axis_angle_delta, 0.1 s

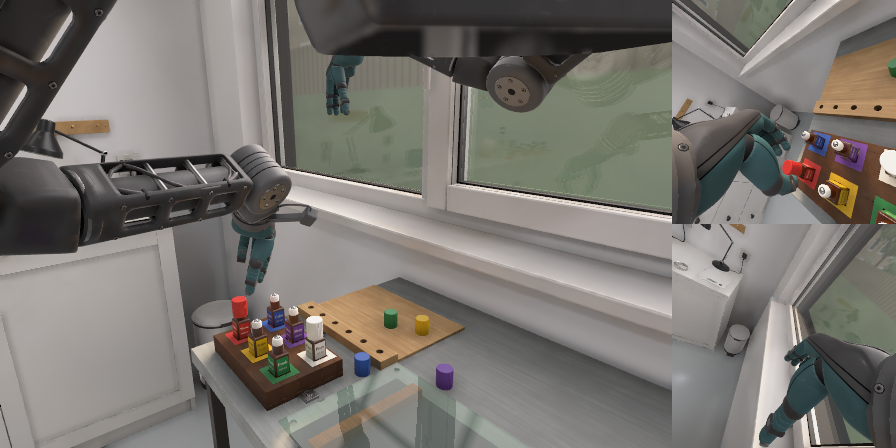R 672 -45 421, 0 0 -100, 100 1 0, 96, tips 15 -12 123, 21 106 124, 4 106 125, -13 107 122. L 380 199 146, 6 26 -96, -97 23 0, 38, tips 15 -20 124, 24 -73 125, 6 -73 125, -10 -41 66. Camera -325 234 432, 93 -25 -27, -26 -96 -3

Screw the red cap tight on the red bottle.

right rotation: 0.11 -0.10 -0.99 0.1
left position: 0.9 0.7 -0.6; rotation: -0.18 0.00 0.98 24.9; gripper: 3.9; thumb: 0.1 0.0 0.0; middle: 0.0 0.0 0.0; ring: 0.0 0.0 0.0
